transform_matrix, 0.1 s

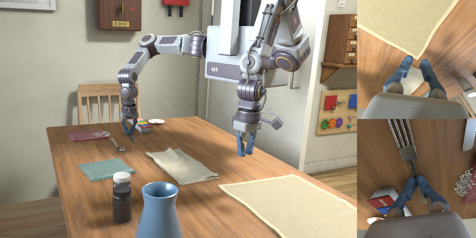R 273 -410 15, 0 0 -100, 96 -27 0, 0. L 298 275 135, 0 0 -100, 100 0 0, 16. Base. Camera 1043 880 463, -61 -75 -25, -78 63 3
right matrix: 0.273 0.962 -0.002 0.273 0.962 -0.273 0.003 -0.410 0.002 -0.003 -1.000 0.015; gripper: 0.000
left matrix: -0.003 1.000 0.003 0.298 1.000 0.003 -0.002 0.275 -0.002 0.003 -1.000 0.135; gripper: 0.016
base: 0.000 0.000 0.000

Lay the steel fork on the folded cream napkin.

right matrix: 0.274 0.962 -0.004 0.262 0.962 -0.274 -0.001 -0.470 -0.002 -0.004 -1.000 0.014
left matrix: -0.003 1.000 0.003 0.298 1.000 0.003 0.000 0.275 0.000 0.003 -1.000 0.135
